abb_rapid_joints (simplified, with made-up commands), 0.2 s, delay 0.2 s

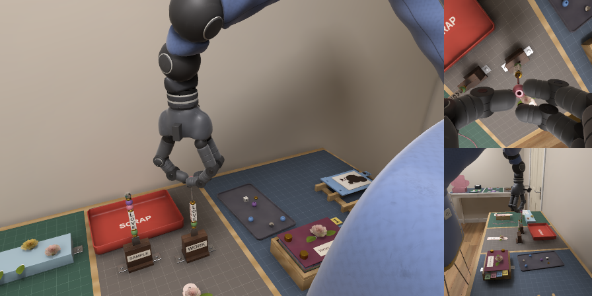R joints 131 10 -106 120 -62 31 -25, 528 114 223, -1 -1 -100, -68 -73 2, 2, tips 0 -14 159, 15 14 161, -15 8 159. Torso joints 599. Camera -28 330 609, 78 -42 -46, -48 -88 -1
MoveAbsJ [131.3,10.0,-106.2,120.3,-61.7,31.5,-24.7], v10, fine, tool0;
g_MoveTo 2.5;
Set_thumb [0.0,-13.7,159.1];
Set_index [15.2,14.4,161.0];
Set_middle [-15.2,8.1,158.6];
Set_torso [598.8];

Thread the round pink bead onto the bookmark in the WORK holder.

MoveAbsJ [130.9,10.1,-107.0,121.2,-60.3,29.4,-24.0], v30, fine, tool0;
g_MoveTo 0.1;
Set_thumb [0.0,-10.2,157.3];
Set_index [15.2,9.1,158.0];
Set_middle [-15.2,8.5,158.5];
